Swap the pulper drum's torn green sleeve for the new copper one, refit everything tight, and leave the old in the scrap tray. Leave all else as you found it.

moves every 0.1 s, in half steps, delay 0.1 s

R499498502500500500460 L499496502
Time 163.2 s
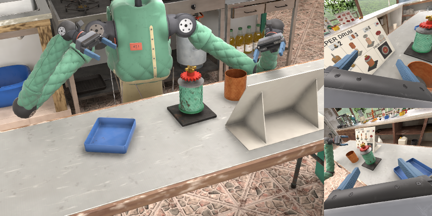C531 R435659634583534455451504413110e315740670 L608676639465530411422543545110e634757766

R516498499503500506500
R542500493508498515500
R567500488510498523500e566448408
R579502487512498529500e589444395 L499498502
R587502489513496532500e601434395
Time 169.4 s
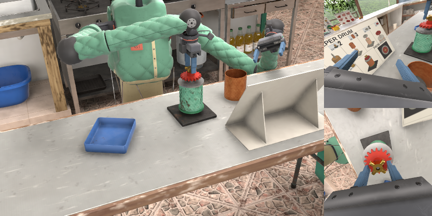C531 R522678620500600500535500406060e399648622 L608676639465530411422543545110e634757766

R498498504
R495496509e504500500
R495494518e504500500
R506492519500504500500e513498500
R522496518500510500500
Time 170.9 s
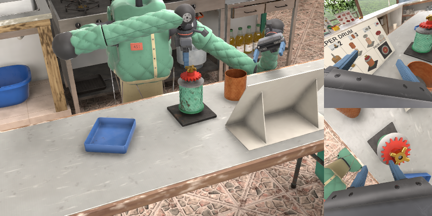C531 R518677634500600500499500400061e394643623 L608676639465530411422543545110e634757766

R500498448502524501500
R522496450500524500500
R543496461500524500500
R553496476498522499500e558490501
R556496496498522499500
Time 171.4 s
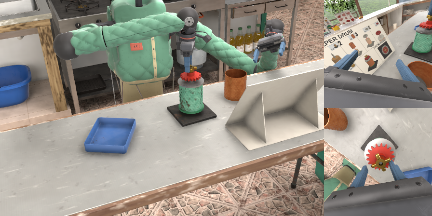C531 R522677622500600501478501402061e396643623 L608676639465530411422543545110e634757766

R555496511498522499500
R544496532500522500500
R530496545500522500500
R508496554498524499500
R487496550498524499500
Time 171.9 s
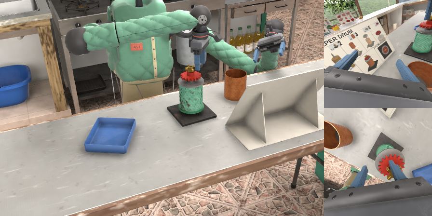C531 R534677628500600500459500409062e408639624 L608676639465530411422543545110e634757766

R468496540500522500500
R457496525503522499500
R450496505501524498500
R450496487500524500500
R460496465500522500500
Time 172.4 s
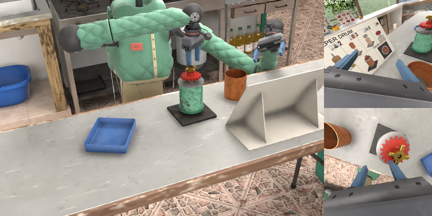C531 R525677634501600500441500419061e401636625 L608676639465530411422543545110e634757766

R478498452502522501500
R498498443500524500500
R519498447499522502500
R537496456499522502500
R546496468500522500500
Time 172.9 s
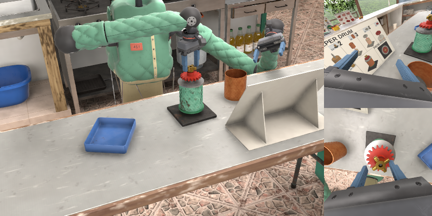C531 R524677622500600501426500432061e398637625 L608676639465530411422543545110e634757766

R553496485498524499500
R554496505498522499500
R544496528498522499500
R530496543498522499500
R507496551498522499500e517484507
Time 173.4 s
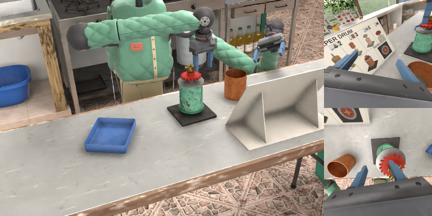C531 R536677621499600500414500449062e410634626 L608676639465530411422543545110e634757766

R487496550501522498500
R468496540501524498500
R457496525500524500500
R450496505500522500500
R448496486500522500500
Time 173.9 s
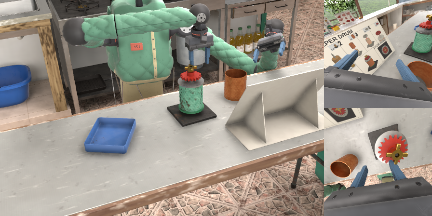C531 R532676631500600499405500468061e406630627 L608676639465530411422543545110e634757766

R456498463502524501500
R471496448502524501500
R492496442500522500500
R509496444500522500500
R526498450500522500500
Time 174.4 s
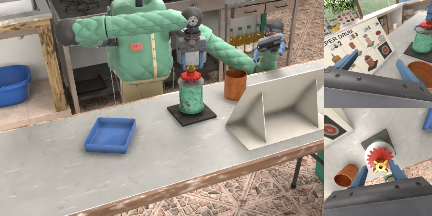C531 R525676619500600500401500487061e398630627 L608676639465530411422543545110e634757766

R540498462498522499500
R549496485498522499500
R549496505498522499500
R541496526498522499500
R527496539498524499500
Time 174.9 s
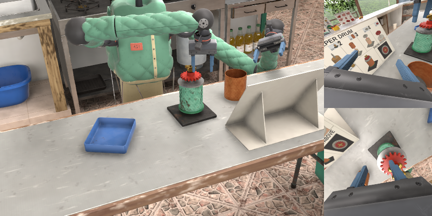C531 R536676614500600500400500508062e409629628 L608676639465530411422543545110e634757766

R506496548500522500500
R488496548500522500500
R469496542500522500500
R454496528500524500500
R445496505501524498500
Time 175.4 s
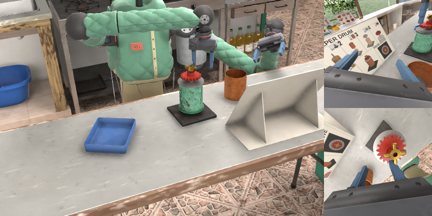C531 R535676624500600500404500528061e409625629 L608676639465530411422543545110e634757766

R444496486501522498500
R456496472500518500500
R473496470501518503500
R482500484501526503500
R482502500500532500500
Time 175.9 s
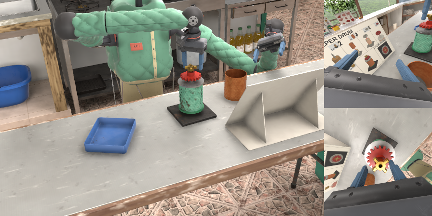C531 R525676620500600500411500545061e399624630 L608676639465530411422543545110e634757766

R485500508498522499500
hold
R496496503500502500500
Re512500499
hold
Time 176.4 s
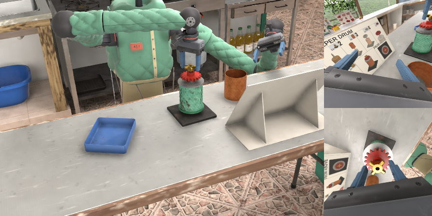C531 R523676620500600500418500557061e396623630 L608676639465530411422543545110e634757766

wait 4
R497496501
hold
hold
R496498503
hold
R497498501500500500460
R497496501500500500460
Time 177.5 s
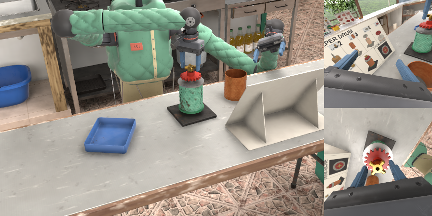C531 R522676620500600500418500557061e396622631 L608676639465530411422543545110e634757766

R497496501500500500460
R496496503500500500460
R496498503500500500490
R495498502500500500490
R495498502500476500490
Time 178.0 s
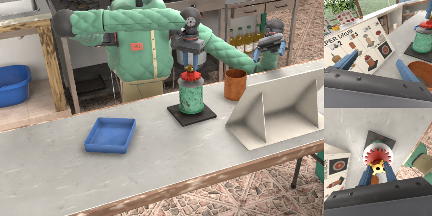C531 R523676620500600500418500557034e396622631 L609676639465530411422543545110e634757766

R496496503500432500500
R496496503500400500500
R496496503500388500500
R496494503500386500500
R496494503500384500500
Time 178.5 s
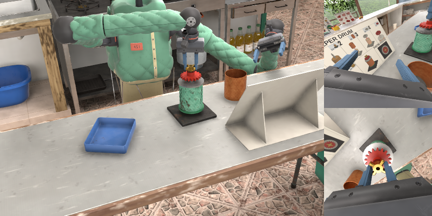C531 R523676620500600500400500501033e396629628 L608676639465530411422543545110e634757766

R496494503500386500500e513542484
R496494503500390500500
R496492503500386500500
R496492503500386500500
R496492503500410500500
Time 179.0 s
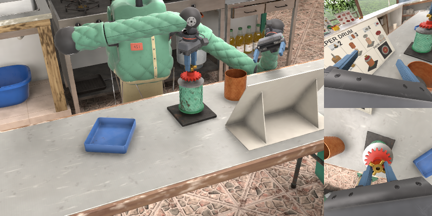C531 R523676620500600500446500416033e397639624 L608676639465530411422543545110e634757766

R496492503500452500500
hold
hold
hold
Le506492510
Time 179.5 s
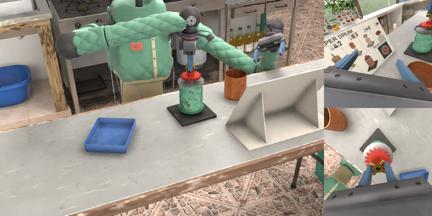C531 R523675620500600500484500401033e398642623 L608676639465530411422543545110e634757766

Le522472532
Re507500499 Le531454548
Le533448553
Le532444551
Le530442550
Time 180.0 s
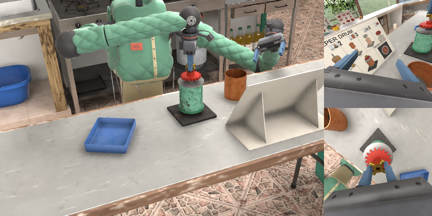C531 R523675620500600500484500401033e398641623 L608676639465530411422543545110e640749775

Le530440547
Le528436546
Le519452533
hold
hold
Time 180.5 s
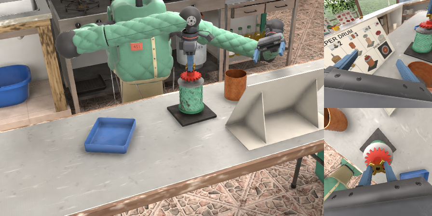C531 R523675620500600500484500401033e398642623 L608676639465530411422543545110e647734787

hold
R497492501
R497488501
R496482503
R496480503
R497476501
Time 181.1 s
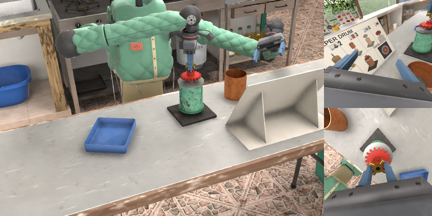C531 R523674620500600500484500401033e398641624 L608676639465530411422543545110e647733788

R497474501
R499470502
R497464501 L496494503500500500460
R489460492500504500500 L485476499506494501460
R480460478500508500500 L473460495512490502460
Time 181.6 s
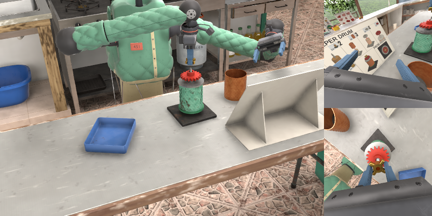C531 R523668620500600500484500401033e399638624 L608676639465530411422543545106e647733788

R474476468501510498500 L463460492514490503473
R473492465500508500500 L460472490512490502500
R473504465500508500500 L460480490512492502500
R475504466498508499500 L461480493512492504500e524390501
R474504468498508499500 L464482495510492503500e518394500
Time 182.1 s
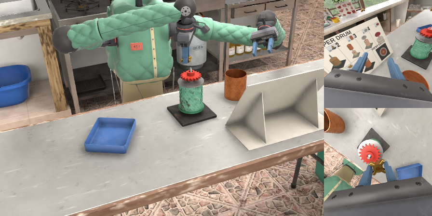C531 R517664612500600500477500403033e394637625 L600669636472539412417536543058e655710786

R477506475500506500500 L468486497508492502500e511440488
R483508477500504500500 L471488499508494502500
R485512481500504500500 L474494498508496502500
R485512481500506500500 L475492496506496501500
R482512482500506500500 L473492495506496501500
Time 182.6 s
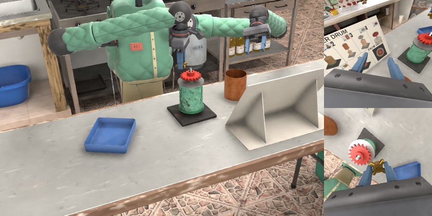C531 R512666605500600500472500404033e390639625 L593666635476546414414531540058e658696782

R481510481500504500500 L471490494506494501500
R482508482498504499500 L471490496506494501500
R481514476498506499500 L466490496508494502500
R476528469500510500500 L453490491513492505500
R469540459500512500500 L439490486516488504500
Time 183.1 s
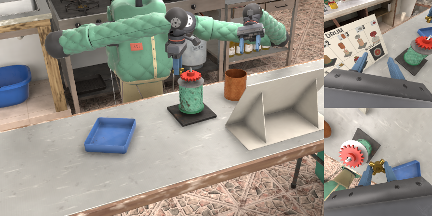C531 R508670600500600500467500405033e387642624 L586665633480551416411527538058e656703767

R466550453500512500500 L428490483519486503500
R462562451500514500500 L417490481522484505500
R461576450500518500500e479542493 L406490480524480506500
R462588451498520499500e481546492 L400492479527480505500
R466594457498520499500e484554492 L397494477529480506500
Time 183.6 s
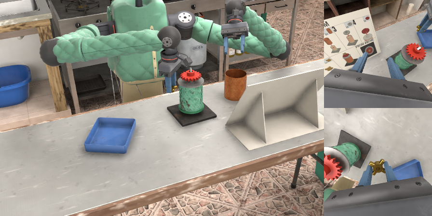C531 R500686587500600501456500410033e380650623 L567664628488564424406517529058e648706732

R473600465498520499500e491556491 L398498478528480508500
R476604472500520500500 L396502479528478508500e436456376
R485602481500518500500 L398506480527480505500e454422411
R489602487498518499500 L397508482527480505500e463400429
R492588494498516499500 L405516484526480507500e466404444
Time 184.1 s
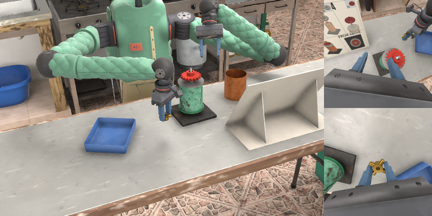C531 R493713578500600501441500419033e375662622 L541665622496581441401506514058e633695698

R494572499500512500500e507538495 L415526485524482506500e470414457
R497546501500506500500e509532496 L444528491518488505500e484440478
R499526502 L468526497512492504500e494458495
R499512502 L488516501507496504500e502490501
Le502502501
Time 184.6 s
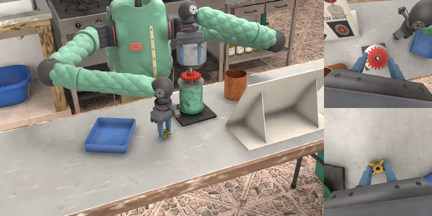C531 R492730577500600500434500425033e374670621 L523671619501590457400501501058e627673689

R499500502 L499498502
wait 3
L496496503
hold
hold
R499500502500500500518 L496498503500500500490
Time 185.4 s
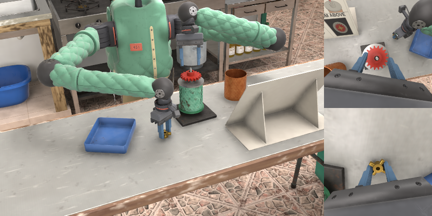C531 R492730577500600500434500425033e374671621 L523672619500591458400500500058e627672689

L496510503e506500505
L497524501e510486515
L499528502e514494516
L498526504
L497522501
